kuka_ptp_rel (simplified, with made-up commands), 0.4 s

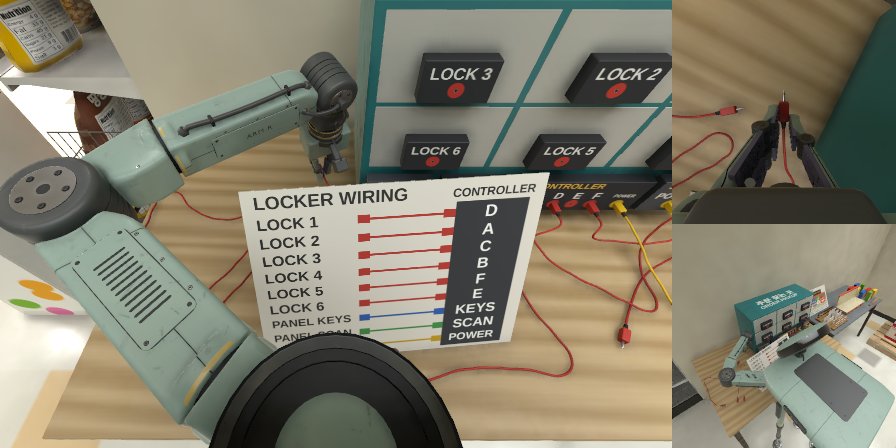R joints -58 95 86 113 -81 -86 -80, 747 30 78, 28 8 -96, 41 -91 5, 12. Torso joints 602. Base. Head 0 53. Camera 230 0 563, 60 0 -80, 0 -100 0

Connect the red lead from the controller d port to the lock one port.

PTP_REL {A1 -5.82, A2 5.20, A3 -12.63, A4 8.64, A5 -9.11, A6 -5.04, A7 8.69}
GRIP(0.4)
SET_torso({t1 1.0})
